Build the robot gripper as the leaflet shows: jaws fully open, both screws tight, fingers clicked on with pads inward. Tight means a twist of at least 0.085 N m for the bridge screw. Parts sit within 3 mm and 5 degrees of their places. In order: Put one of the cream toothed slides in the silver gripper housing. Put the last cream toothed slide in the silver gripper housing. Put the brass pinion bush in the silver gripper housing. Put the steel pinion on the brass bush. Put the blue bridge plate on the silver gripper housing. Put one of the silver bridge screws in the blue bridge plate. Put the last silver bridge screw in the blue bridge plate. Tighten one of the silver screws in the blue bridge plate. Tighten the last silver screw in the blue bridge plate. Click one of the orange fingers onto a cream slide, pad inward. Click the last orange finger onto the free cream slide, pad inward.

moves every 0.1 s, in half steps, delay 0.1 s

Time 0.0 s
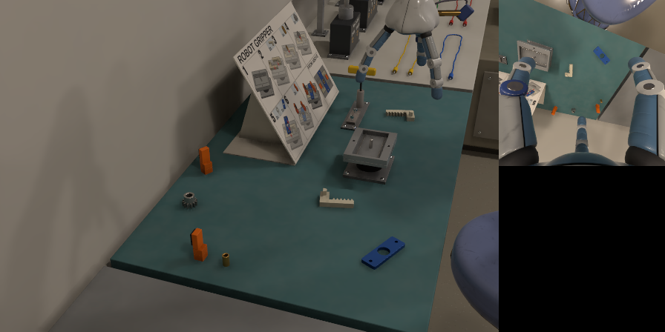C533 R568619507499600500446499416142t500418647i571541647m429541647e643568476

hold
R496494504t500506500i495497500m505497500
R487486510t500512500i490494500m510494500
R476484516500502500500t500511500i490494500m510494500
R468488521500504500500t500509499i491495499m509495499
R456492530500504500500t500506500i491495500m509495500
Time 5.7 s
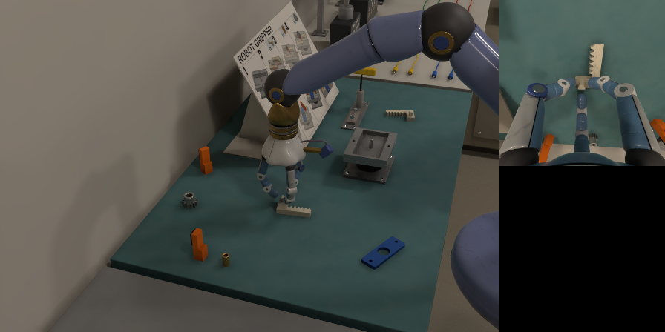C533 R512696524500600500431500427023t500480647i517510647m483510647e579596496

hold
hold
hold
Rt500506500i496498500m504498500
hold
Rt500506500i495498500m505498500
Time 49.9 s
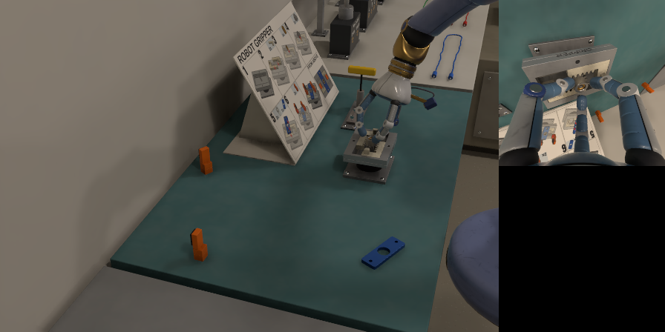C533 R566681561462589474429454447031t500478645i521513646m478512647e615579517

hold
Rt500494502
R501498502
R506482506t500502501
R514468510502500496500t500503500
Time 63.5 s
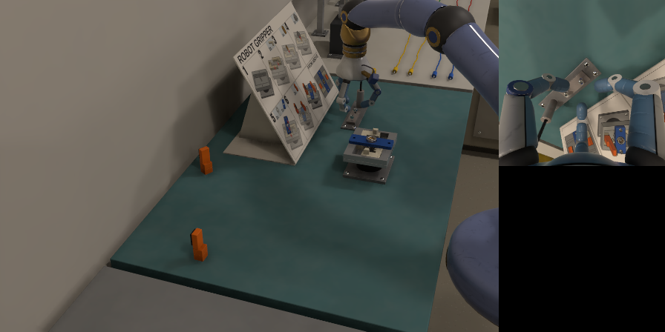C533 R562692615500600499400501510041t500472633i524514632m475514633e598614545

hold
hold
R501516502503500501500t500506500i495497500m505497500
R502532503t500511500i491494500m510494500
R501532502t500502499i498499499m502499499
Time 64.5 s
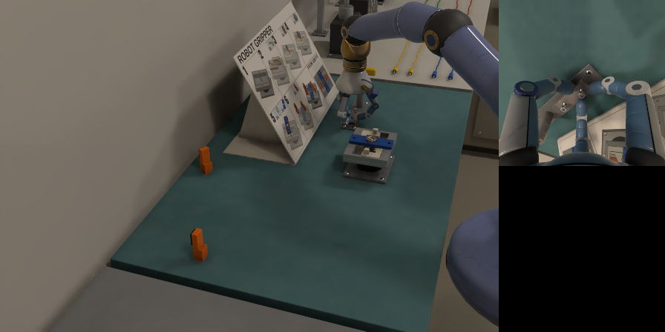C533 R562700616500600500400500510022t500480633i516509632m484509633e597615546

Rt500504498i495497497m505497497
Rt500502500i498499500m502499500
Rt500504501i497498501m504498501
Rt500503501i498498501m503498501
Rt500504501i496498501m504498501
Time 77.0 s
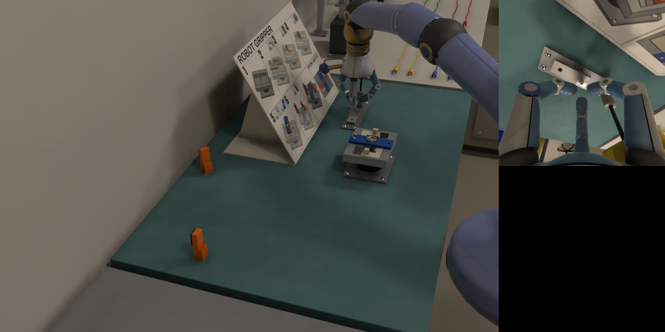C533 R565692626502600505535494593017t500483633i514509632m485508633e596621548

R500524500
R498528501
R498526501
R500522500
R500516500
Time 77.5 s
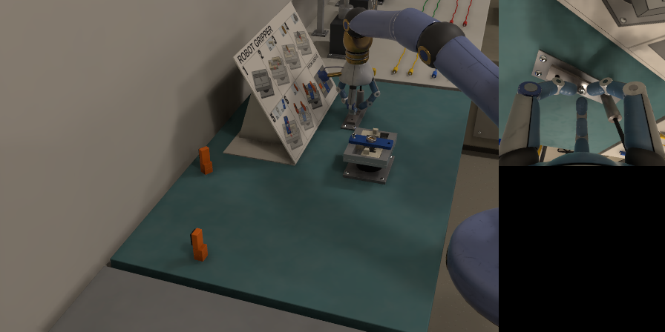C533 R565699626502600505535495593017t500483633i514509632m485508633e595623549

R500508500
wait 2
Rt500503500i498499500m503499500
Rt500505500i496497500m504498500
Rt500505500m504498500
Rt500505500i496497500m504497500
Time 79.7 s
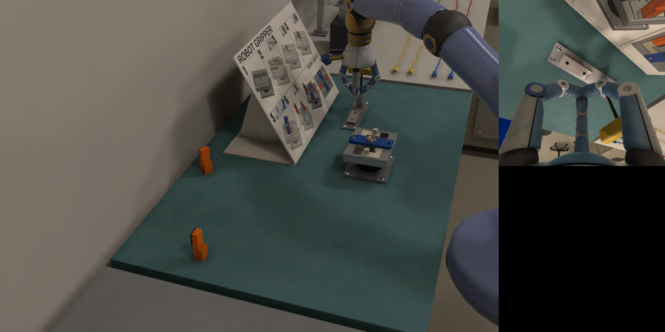C533 R566681621502600505513495599005t500490632i509505632m491505632e598609542

R510476439494392494500
R508492440496392493500
R508498442495392496500
R509498441495392496500
R508498440495392496500
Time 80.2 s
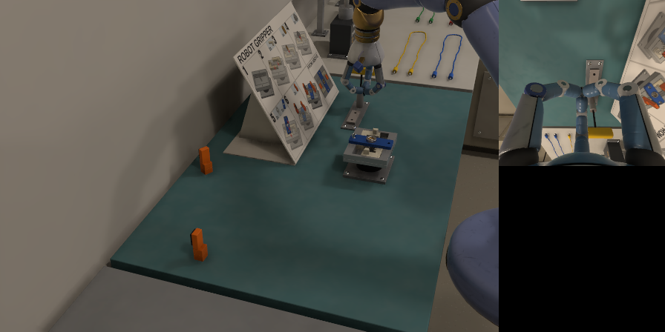C533 R568676604501600504422498563005t500490632i510505632m491505632e605592532

R508500440495392496500
R508500442495390496500
R508498442495392496500
R509498441495392496500
R509500441496392498500
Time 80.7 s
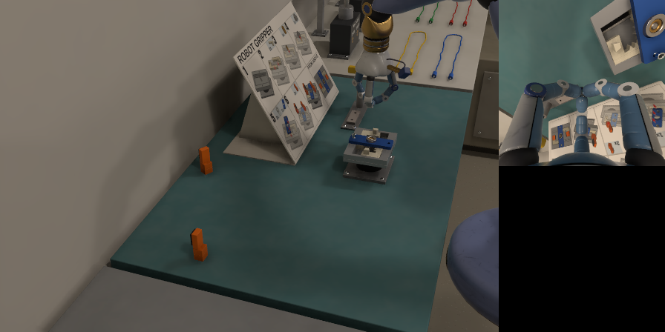C533 R570676588501600503406502466005t500490632i510505632m491505632e614583524

R509500441496392498500
R508498442496394498500
R507500441496392498500
R508500442497392499500
R508500442497392499500
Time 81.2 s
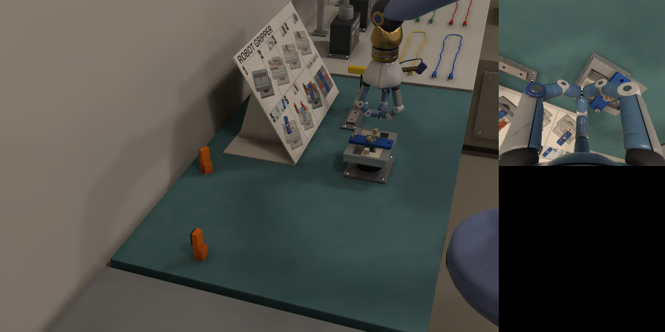C533 R572676572501600502481502402005t500490632i510505632m491505632e622577516

R509500441497392499500
R509504444497396499500
R506510458497420499500
R503516472497448499500e517502508
R501512487497474499500e517504515
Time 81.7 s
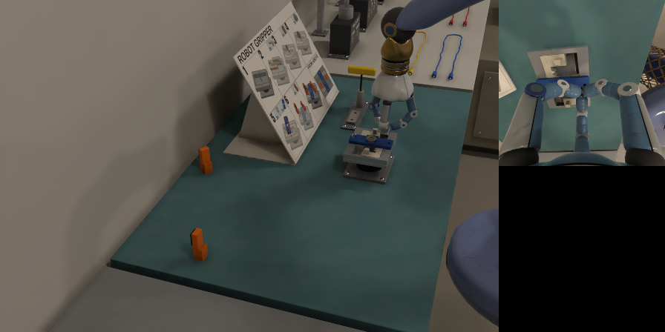C533 R574678558500600501564501423005t500490632i510505632m491505632e627574511

R502504496
hold
hold
hold
R500504500
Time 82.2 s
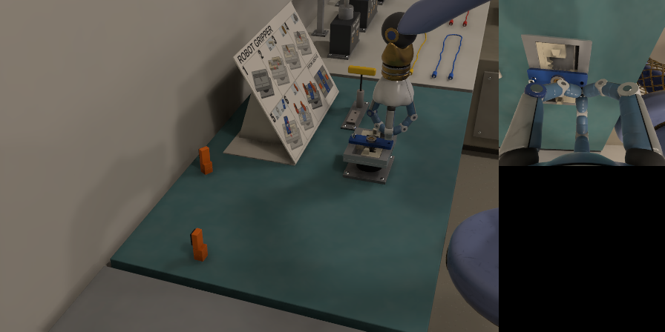C533 R575679557500600500570500428005t500490632i510505632m491505632e628574512

R500510500
R500510500
R500510500
R500508500
R500508500
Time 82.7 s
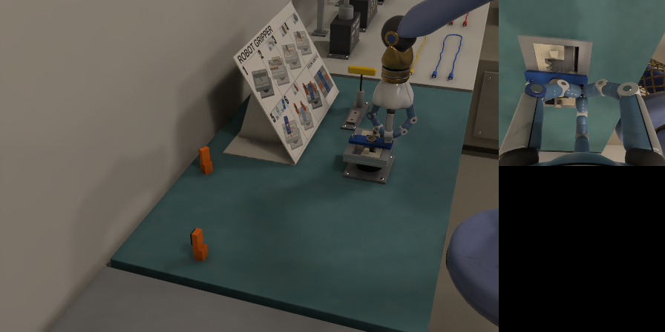C533 R575682557500600500569500428005t500490632i510505632m491505632e628575514

R500508500
R500506500
R500506500
hold
R498504501
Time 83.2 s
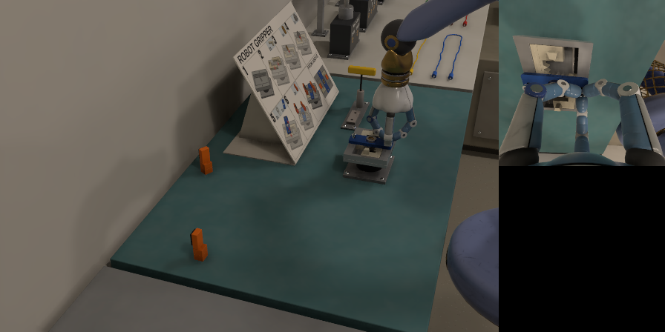C533 R575684557500600500569500428005t500490632i510505632m491505632e627576515

R498504501
R500504500i494498496
R500500500t500502499i495499497m503498498
Ri495499498
hold
Ri495498497
hold
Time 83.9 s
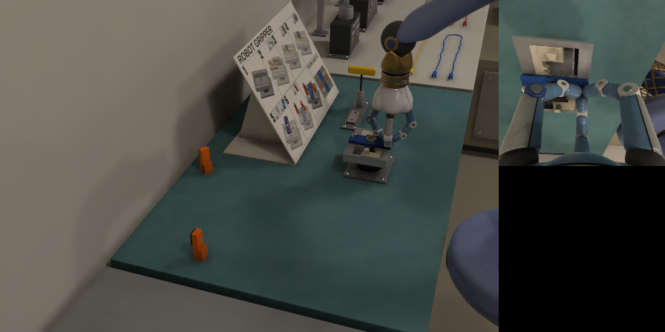C533 R575684557500600500569500428004t500490632i509506632m491505632e627576515

hold
R500500500500522500500t500503499i495497497
R500500500500550500500m504497498
R500500500500582500500m504497497
R500500500500606500500t500504498i494497496m505497497
R500500500500616500500i493496495
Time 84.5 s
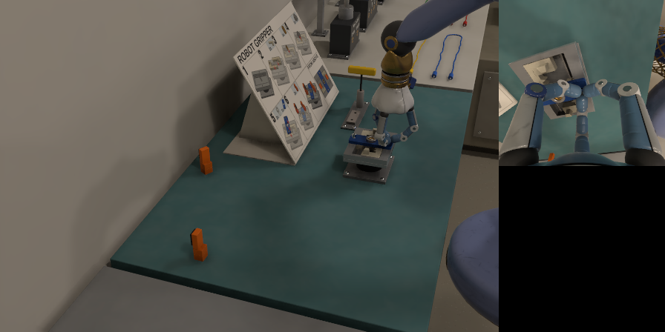C533 R575684557500600500519500402004t500490632i509505632m491505632e625575513

R500500500500616500500m506496496
R500500500500616500500t500505497i492496494
R500500500500618500500
R500500500500618500500
R500500500500618500500
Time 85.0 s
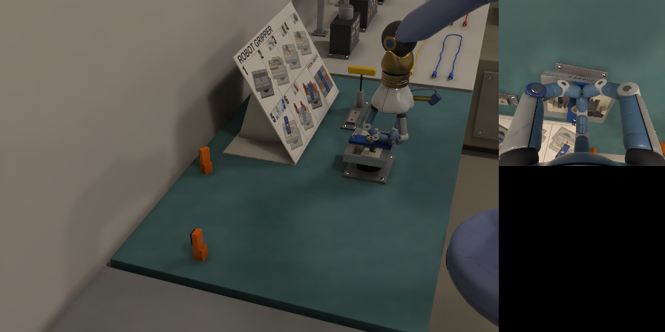C533 R575684557499600500420500439004t500491632i509505632m492505632e621574510

R499500498500618500500
R500500500500616500500
R500500500500616500500
R500500500500618500500
R500500500500618500500
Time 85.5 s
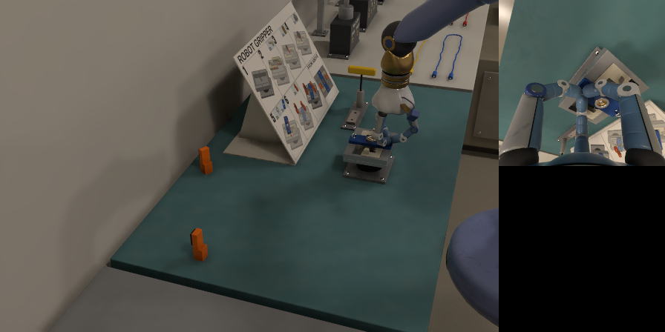C533 R575684557500600501411499545004t500491632i509505632m491505632e618574507

R500500500500618500500
R500500500500618500500
R500500500502616499500
R498500501502616499500e495500496
R498500501501616502500
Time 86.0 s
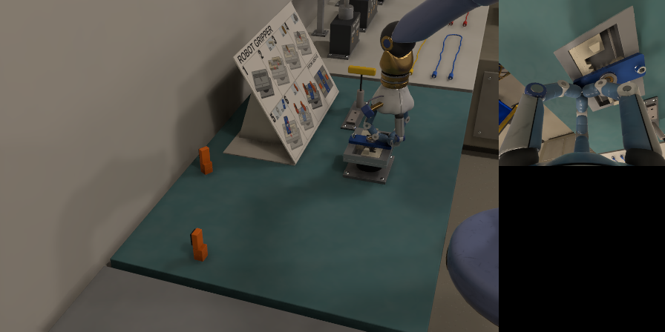C533 R575684557501600501501499600004t500491632i509505632m491505632e615574505

R500500500501618502500
R500500500501618502500
R500500500500618500500
R501500502500616500500
R501500502501616502500
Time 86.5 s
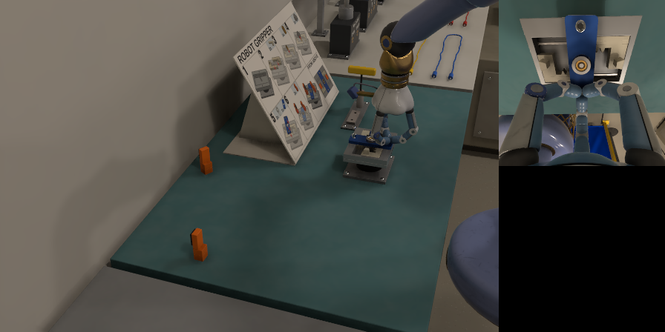C533 R574684557500600500590500543004t500491632i509505632m491505632e613575503

R501500502503618501500
R501500502502618499500
R501500502500612500500
R501500502500592500500
R501500502500566500500
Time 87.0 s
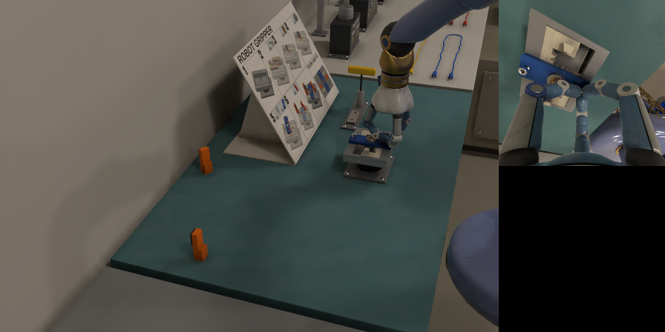C533 R574684557500600500583500445004t500491632i509505632m491505632e609575501

R501500502500556500500
R503500501502554499500
R502498499502538499500e483502485
hold
R500500500500502500500
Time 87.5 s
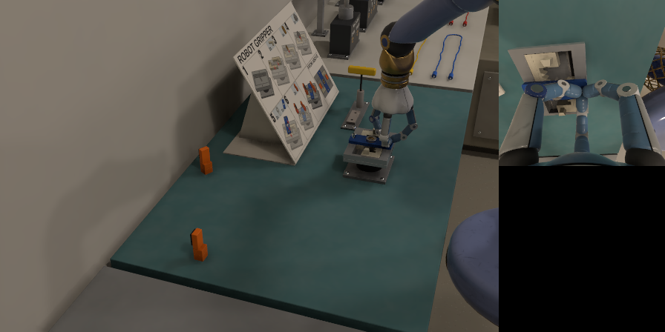C533 R574684557500600500556500417003t500491632i509505632m491505632e606575499

hold
Ri494495494m506496496
R501498502500496500500t500502499i497498498m503498499
R501498502500492500500t500499500i500501500m499500500
R502500499500474500500i501501500
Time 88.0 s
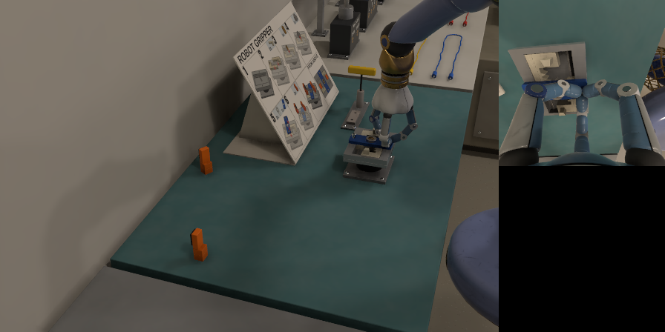C533 R574684557500600500558500419004t500490632i509505632m491505633e606575499

R502500499500450500500t500498500i502501500m499501500
R500500500500422500500t500498500i502501500m498501500
R500500500498400501500t500497500i503501500m497502500
R500500500497388499500t500497499m498502499
R500500500500384500500
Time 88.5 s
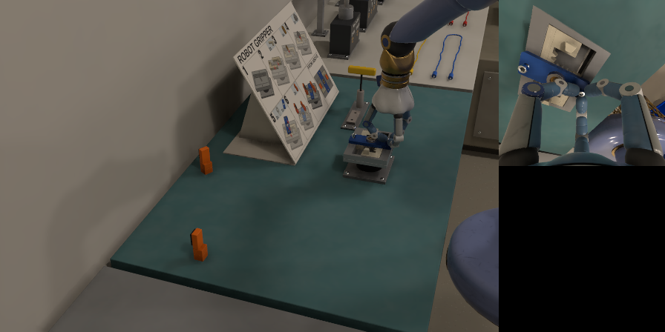C533 R575684557500600499599500483012t500486632i512507632m487507632e609575501

R500500500500384500500t500499500
R500500500498384501500
R500500500498384501500m500500501
R500500500500386500500i501501500
R500500500500384500500
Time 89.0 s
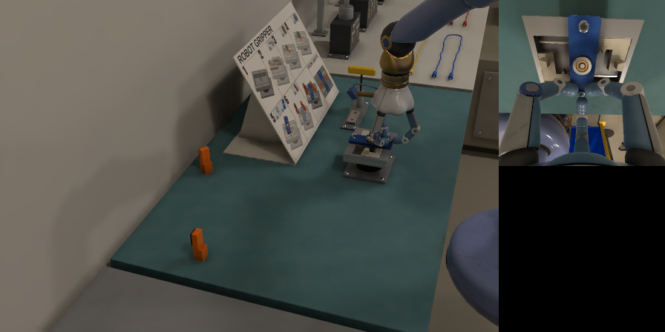C533 R575684557500600500560500580014t500485632i512507632m487508632e612574503

R500500500500384500500
R500498500500384500500
R500498500499384498500
R500500500499384498500
R500500500498384501500
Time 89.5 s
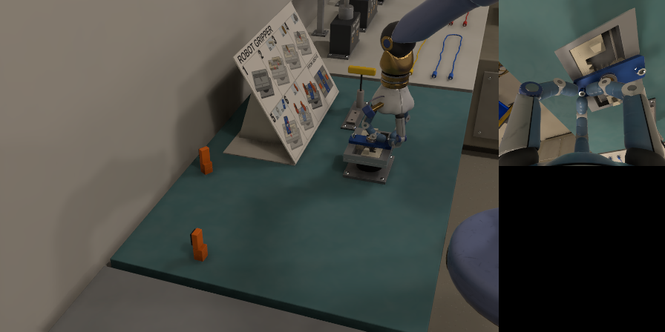C533 R575684557500600500456500590014t500485632i513508632m487508633e615574505

R500500500498384501500
R500500500500384500500
R498500501500384500500
R500498500500384500500
R500500500499384498500
